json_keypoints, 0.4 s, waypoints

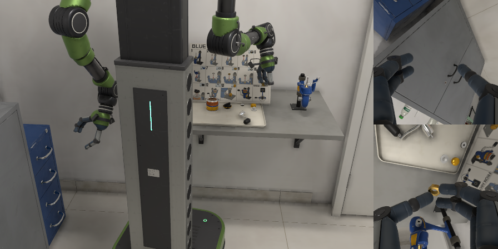R 366 -351 921, 24 2 -97, 85 49 22, 5, tips 0 -12 128, 12 13 131, -12 7 130. L -82 341 784, -23 66 -72, -54 -70 -47, 72, tips 0 45 145, 12 -44 146, -12 -44 146. Base. Camera -1352 -449 1567, 86 23 -45, 26 -97 0
{"right": {"points": [337.5, -354.0, 1037.4, 355.8, -357.3, 918.2, 376.8, -345.2, 923.7], "thumb": [0.0, -12.3, 128.4], "index": [11.5, 12.7, 130.9], "middle": [-11.5, 6.7, 130.1]}, "left": {"points": [-55.0, 261.4, 869.9, -107.1, 308.6, 762.2, -57.2, 372.8, 805.9], "thumb": [0.0, 45.3, 145.3], "index": [11.5, -44.3, 146.1], "middle": [-11.5, -43.9, 146.1]}, "base": [0.0, 0.0, 0.000]}

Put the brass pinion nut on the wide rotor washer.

{"right": {"points": [403.8, -497.9, 1091.8, 391.3, -520.3, 974.1, 410.6, -510.5, 972.1], "thumb": [0.0, -11.1, 128.0], "index": [11.5, 10.2, 130.0], "middle": [-11.5, 7.1, 130.0]}, "left": {"points": [-54.5, 260.9, 870.1, -106.8, 308.0, 762.4, -56.6, 372.6, 806.2], "thumb": [0.0, 45.6, 145.3], "index": [11.5, -44.6, 146.2], "middle": [-11.5, -44.2, 146.1]}}
